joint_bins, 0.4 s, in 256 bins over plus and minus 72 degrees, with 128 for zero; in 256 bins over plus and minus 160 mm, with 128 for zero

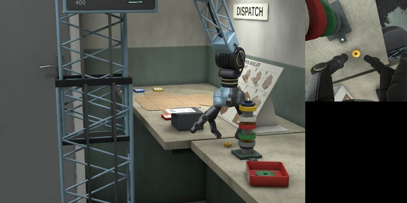R joints -22 82 36 106 -98 36 -116, 378 449 52, 0 0 -100, -42 -91 0, 47, tips 0 -36 176, 30 125 157, 0 34 178, -30 125 157. Torso joints 882. Base. Camera 1917 -150 511, -96 20 -20, 20 98 -1

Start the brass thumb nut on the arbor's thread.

127 131 126 125 127 127 128 66 128 129 128 128 127 128 128 126 128 128 129 129 128 128 128 128
